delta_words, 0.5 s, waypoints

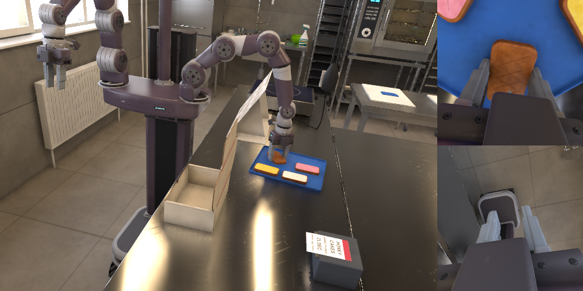R -523 374 1086, -4 99 -13, -97 0 26, 34. L 320 674 1252, -1 100 1, -97 -1 -25, 55. Base. Camera 691, 4 46 89, 100 -9 0

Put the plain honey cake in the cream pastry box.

R right 0 L left 19 up 42 near 7 ccw 3 close 8 B500500500
